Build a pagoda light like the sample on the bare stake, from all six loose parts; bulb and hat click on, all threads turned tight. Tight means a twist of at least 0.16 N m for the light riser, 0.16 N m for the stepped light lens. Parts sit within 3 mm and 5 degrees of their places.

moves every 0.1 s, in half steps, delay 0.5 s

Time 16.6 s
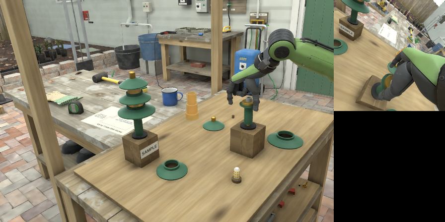C523 R552586464500600500431500573056t515497624i515592626m506543574r490540566e639560437

R537504547502522500500t487504500
R551504534502522500500t486500499
R556504514500518500500t488497499
R554504494500510500500t492492498
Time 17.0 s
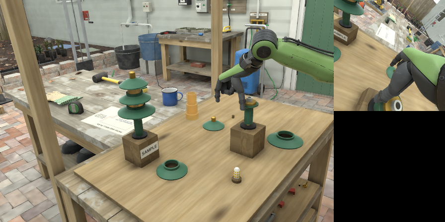C523 R545586474500600499440501580059t524496625i515597626m506543574r490540566e632557441

R545502475500500498500t497489498
R529502461500490500500t503487498
R507500454500482500500t506489499
R486498450500476500500t509492499
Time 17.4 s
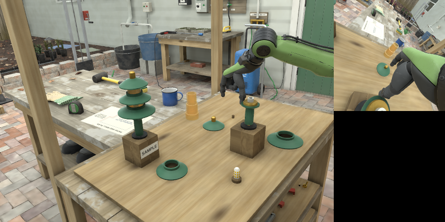C523 R553586480500600500451500587049t511506625i515597626m506543574r490540566e637555446

R467498455500474500500t511496500
R453498466500476500500t513501501
R448500484500484500500t510503502
R450500506t507506502
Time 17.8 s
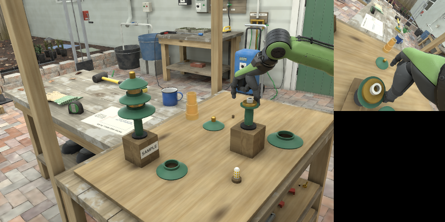C523 R559587472500600500444500583062t504493623i515597626m506543574r490540566e645556444

R461500527500502500500t502509502
R477500541500510500500t498512502
R496500548500516500500t496510502
R516500551502520500500t492508501
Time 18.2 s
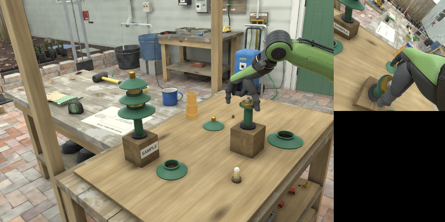C523 R551587466500600500433500574068t518487622i515597626m506543574r490540566e638559438

R535502545500524500500t490505501
R549504532500524500500t488501500
R554502514500518500500t490497499
R552502494500510500500t492493499
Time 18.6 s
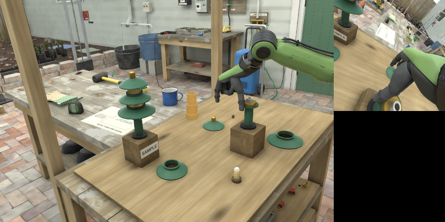C523 R546587475500600500439500579056t525499625i515597626m506543574r490540566e632557441

R543504475500500500500t495488498
R527502459500488500500t501485498
R506500452500480500500t505486498
R484500449500474500500t509488499
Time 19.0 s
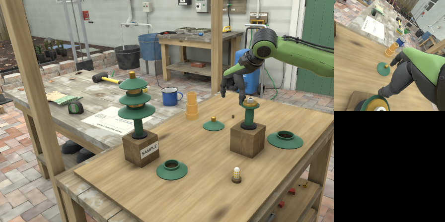C523 R554587480500600500451500587046t515509626i515597626m506543574r490540566e638555446

R465498455500474500500t512493500
R453496466500478500500t514499501
R448498486500486500500t511502501
R450498508t507506502
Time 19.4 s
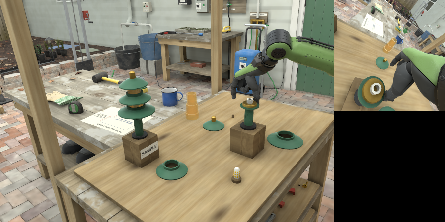C523 R560587473500600500445500584058t504497623i515597626m506543574r490540566e645557444

R461500527500502500500t501508502
R477500541500510500500t496509502
R496500548500516500500t494509502
R516500549500522500500t491508501
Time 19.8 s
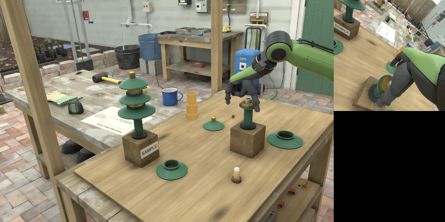C523 R551587466500600500432500574067t519488622i515597626m506543574r490540566e639559438

R535502543500524500500t489505500
R551504532502522500500t487501499
R554502512502516500500t490497499
R550502490500508500500t492493499
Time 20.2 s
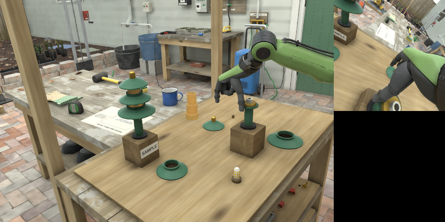C523 R546587475500600500439500579057t525498625i515597626m506543574r490540566e632557441

R541502473500500500500t496488499
R525502459500488500500t501485499
R504500450500480500500t505487499
R484500449500474500500t509490499
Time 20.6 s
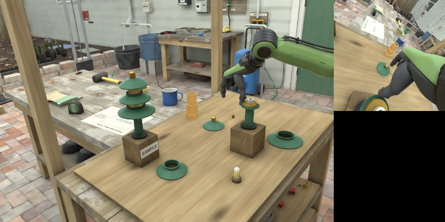C523 R554587481500600500451500587047t513508625i515597626m506543574r490540566e638555446

R465498457500474500500t512495500
R451498468500478500500t513501501
R448498486500486500500t511504502
R450498508t507508502
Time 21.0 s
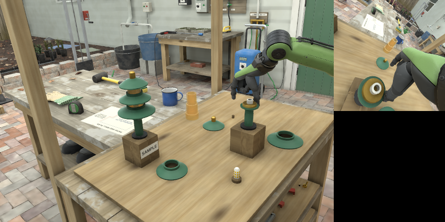C523 R560588473500600500445500583059t504496623i515597626m506543574r490540566e645557443

R461500519t501510502
Rt496512502
R496500502t495509502
R500500498500500500500t493507501
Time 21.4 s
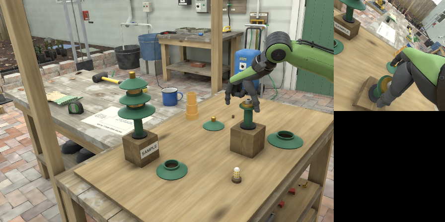C523 R551588466500600500432500573068t519487622i515597626m506543574r490540566e639559438

Rt492506501
Rt491504500
Rt491503500
Rt491502500
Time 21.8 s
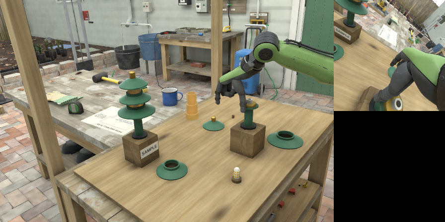C523 R546588469500600500432500573059t522496624i515597626m506543574r490540566e634559438

Rt490500499
Rt489499499
Rt489498499
R502502502t488498499
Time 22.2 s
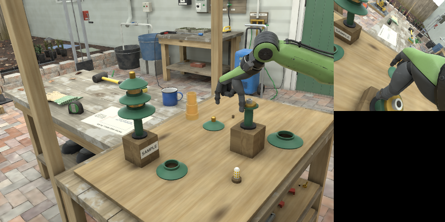C523 R546587468500600500432500574055t520500625i515597626m506543574r490540566e633559438

R500502506500500500500t487498499
R498502508t487498498
R498502510500500498500t486497498
R498502510500500498500
R500502508500502500500t486495498
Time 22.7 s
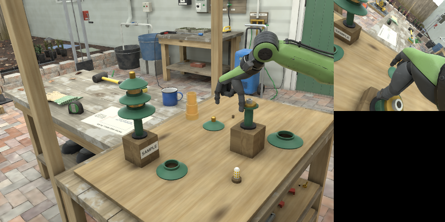C523 R546587469500600500433500574055t519500625i515597626m506543574r490540566e633559438

R504502508500502500500
R506502508500502498500t489494497
R508502508500502498500t490492497
R508502508500502500500t491491497
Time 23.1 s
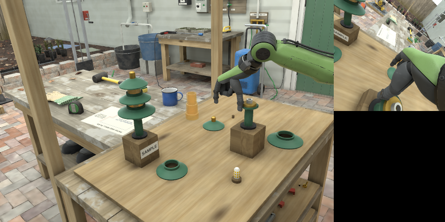C523 R544587471500600500434500575055t516500625i515597626m506543574r490540566e632558439

R506502508500502500500t493490497
R508502506500504500500t494490497
R510500506500504500500t496490498
R512500506500504498500t497490498
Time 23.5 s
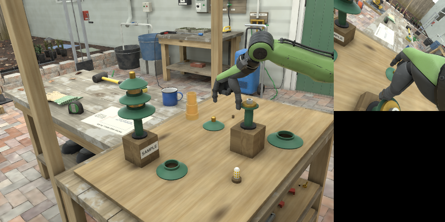C523 R544588474500600500437500577054t511501624i515597626m506543574r490540566e631558441

R512500506500504498500t497490498
R512500506500504500500t496490497
R510500504500504500500t497490497
R510502502500504498500
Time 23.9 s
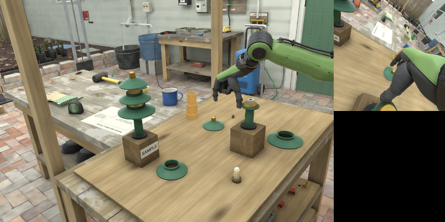C523 R545588476499600500439500580056t511499624i515597626m506543574r490540566e632557442

R512502502500504498500
R514500502500504500500t497490498
R516500503500504500500
R516500503500504500500
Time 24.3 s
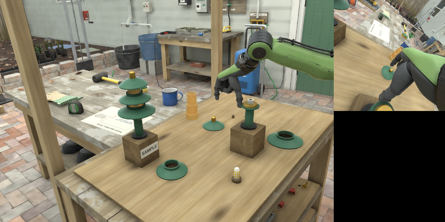C523 R546588478499600500442500582057t513498624i515597626m506543574r490540566e632556443

R514500502500504500500t498490497
R514500500500504498500
R514500498500504498500
R514500498500504500500t500489497
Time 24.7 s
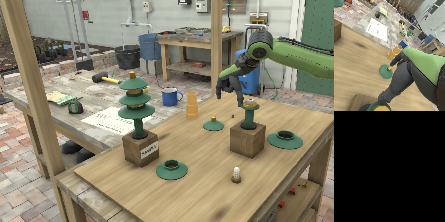C523 R548588480500600500445500584058t514497625i515597626m506543574r490540566e633556445

R516500499500504500500
R516500499500504500500t501489497
R516500497500504500500
R518502495500504498500t500489497
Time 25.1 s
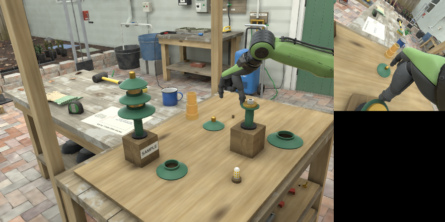C523 R550588481500600500448500585057t513498624i515597626m506543574r490540566e635555446

R518502495500504498500t499489497
R518502493
R520502493500502500500t497488497
R502498498500500500500t496487497
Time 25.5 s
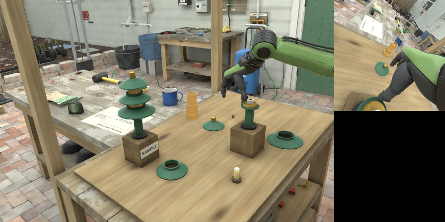C523 R552588482500600500451500587056t515499624i515597626m506543574r490540566e637555446

R498500496t495486497
R500500494t496488497
R504500494500498500500t498488497
hold
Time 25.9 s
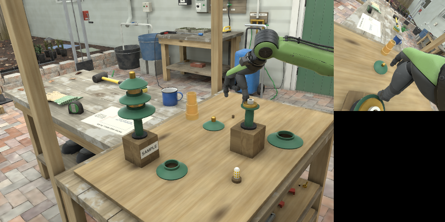C523 R554587482500600500453500588052t518503624i515597626m506543574r490540566e639555447

Rt499487497
Rt499489497
R506502498500502500500t499499501i500498501
R510502506500506500500t499507502i500492501m500500498r500500499
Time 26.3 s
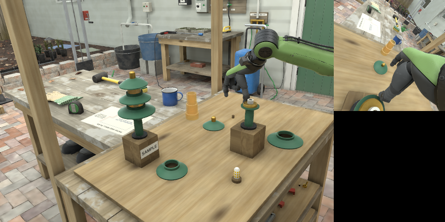C523 R554587482500600500453500588055t515500623i515597626m506543574r490540566e638555447

R526502505500510500500t499513502i500487501m500500497r500500497
R542500497500510500500t500517501i500484501m500500497
R547498479t501511500i501491500m500500497r500500497
R541498463500496500500t500495499i500505498m500500503r500500503
R528496453500486500500i500507498
R512498446500478500500
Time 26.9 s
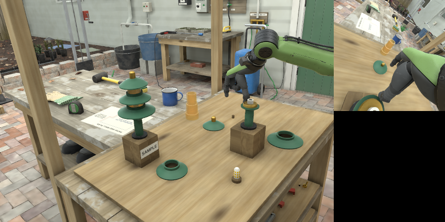C523 R555588483500600500455500589050t515503625i515592627m506544573r490540565e639554448

R496500444500472498500r500500501
R482500443500470498500
R477500453500474500500
R479500469500484500500
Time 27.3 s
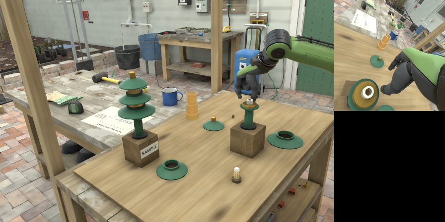C523 R564587478500600500456500590037t515512625i516584626m506543572r490540564e649554447

R485500483500492500500
R492500494500496500500
hold
Rt500501500i500498500
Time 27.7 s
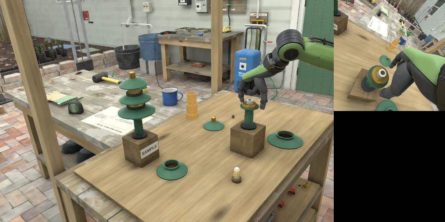C523 R563587466500600500439500579044t515506624i515587625m506543574r490540566e650558440

Rt500505500i500494500
hold
Rt500505500i500494500
Rt500504500i500495500
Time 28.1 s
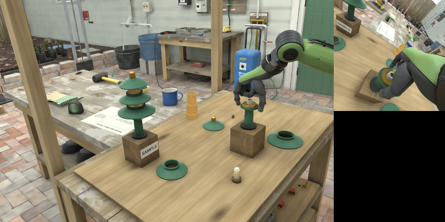C523 R560587463500600500434500575044t515506624i515587625m506543574r490540566e648559438

Rt500501500i500498500
Rt500507500i500493500m500500498r500500498
Rt501514499i501487499m500500497r500500497
Rt501518498i501484498m500500497
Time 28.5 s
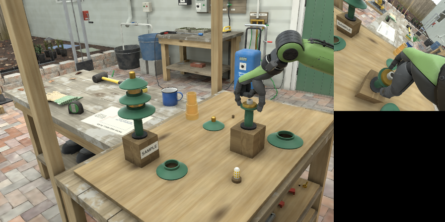C523 R560587463500600500434500575038t515510624i515581625m506543574r490540566e648559438

Rm500500497r500500497
Rt501519498i502482497m500500497r500500497
Rm500500497
Rm500500497r500500497
Rt501520497i502481496m500500499r500500499
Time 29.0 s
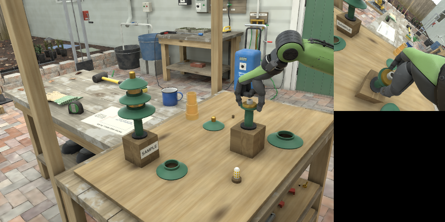C523 R560587463500600500434500575034t515512624i515579625m506544572r490540563e648559438

R500500500t501508499i501492499m500500502r500500502
Rt500495500i500505500m500500504r500500504
Rt497496500i503505500m500500504r500500504
Rt489498500i510503500m500500504r500500503
Rt481503500i517497500r500500502
Rt480508499i520492500m500501502r500500502
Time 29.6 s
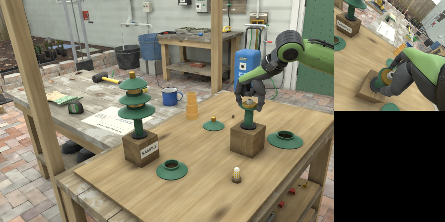C523 R560587463500600500434500575034t515512624i516578625m506544568r490540560e648559438

Rt486510499i514490500m500501502r500500502
Rt497513500i503488499
Rt507518502i493483498
Rt512520501i489482496m500500501r500500501
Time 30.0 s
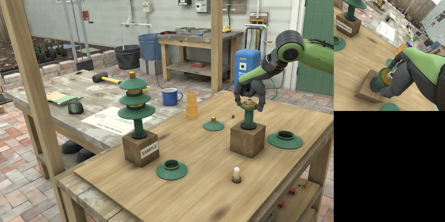C523 R560587463500600500434500575040t509508624i522583625m506543573r490540564e648559438

Rt515514502i490485497
Rt516513501
Rt517513500i489485496
Rt518514499i488486496m500500501r500500501
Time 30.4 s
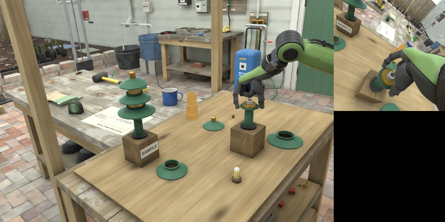C523 R560587463500600500434500575024t492519624i538571625m506544575r490540567e648559438

Rt520514498i487486495
Rt521515498i488485496
Rt521516498i489483496
Rt520518498i490482497
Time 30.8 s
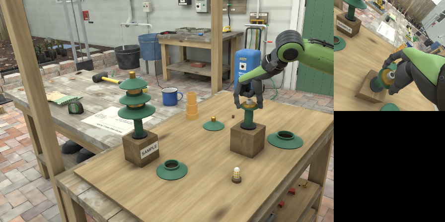C523 R560587463500600500434500575024t495519624i535572626m506544576r490540567e648559438

hold
Rt515514499i496485497
Rt514503500i497496499
Rt514493501i496505500
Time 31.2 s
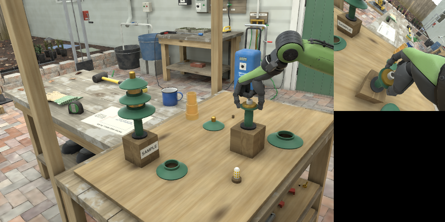C523 R560587463500600500433500574030t501515624i525576625m506544577r490540568e648559438

Rt513493501i496505500
Ri499504500
Rt500498500i501502499
Rt498499500i502501500
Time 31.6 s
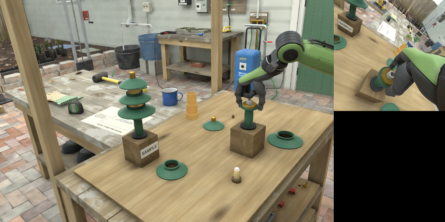C523 R560588463501600500433500574031t504515623i516577626m506544576r490540568e648559438

Rt501500500i499500500
Rt500501500i500501500m500500499
Rt499501500i501501500m500499498r500500498
hold
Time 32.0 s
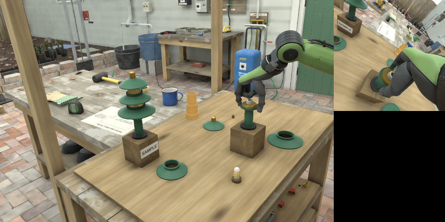C523 R560587463500600500434500575040t517508624i513583626m506544577r490540568e648559438

R500494500500502500500t499497500i501505500
R500472500500506500500
R498452498500508500500t500506500i500494500
R496450494502504500500t500512500i500489500
R490462488502494500500i500489500
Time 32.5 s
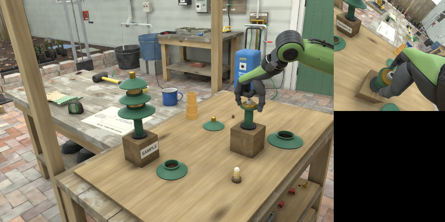C523 R560587463500600500434500575041t516508624i514584625m506544575r490540567e648559438

R481486473502482502500t500510500i500489500
R471510457502472502500t500507500i500495500
R468534443500466500500t500501500i500495500
R466554433498464500500t500503500
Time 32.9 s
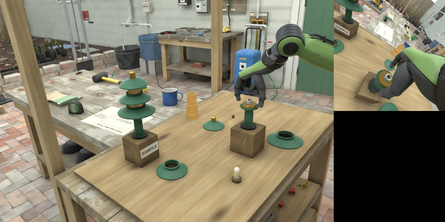C523 R560579463500600500437500577036t515512625i515581626m506543575r490540566e644558440

R468566427496464500500t500502499i500494499m500500499
R470572423498464498500t500501500i500499500
R472574423498466498500t500501500
R472574423498468500500
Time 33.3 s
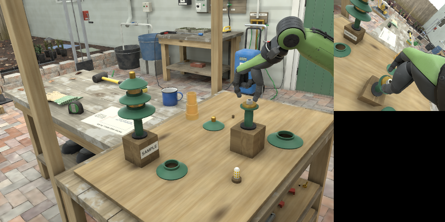C523 R554580455499600501423498564021t515521625i515573626m506543575r490540566e641561432

R474572423500470500500m500500501
R476564429502472500500
R482548445502480502500
R489530466500488502500
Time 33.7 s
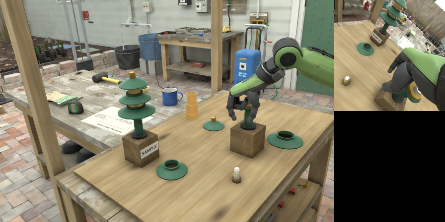C523 R548593441500600499410500544019t515523624i515569625m506543574r490540566e639565415

R497514482500494500500
hold
hold
R500518498t500502500i500497500
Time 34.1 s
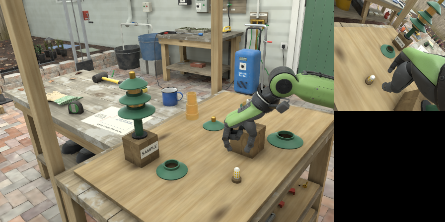C523 R543608426500600500403500524019t515523624i515571626m506543574r490540566e637566403

R500536498t500503499i500497499
R500542498t501508498i501492498m500500498r500500498
R498534500t500502500i500498500m500501500r500500499
R500520500t500505499i500494499m500500499r500500499
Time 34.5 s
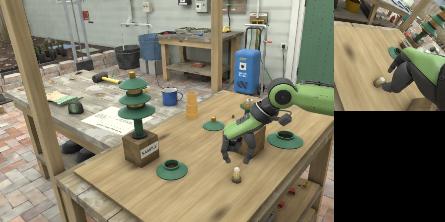C523 R542611423500600500402500520019t515523624i515571626m506543575r490540566e636566401

R500506500t500508498i501491498m500500497r500500497
Rt499500500i500499500m500500501r500500501
Rt500503500i500498500m500500499r500500499
Rt501506499i501494498m500500497r500501498
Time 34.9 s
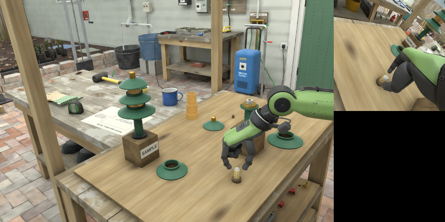C523 R542618422500600500402500520010t516528623i516565624m506543573r490540565e636566401

Rt501511498i501489497m500500497r500500497
Rt501510497m500500497r500500497
R500500500m500500497r500500497
Rt501510497i502490497
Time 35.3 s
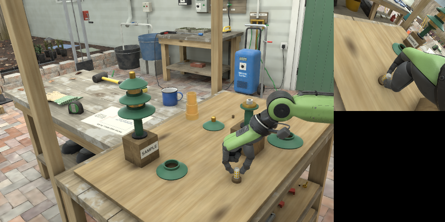C523 R542619422500600500402500520007t515531623i516562624m507543573r490540565e636566401

Rm500500497r500501497
R500496500m500500497r500501497
R500476500m500500497
R502454504500502500500
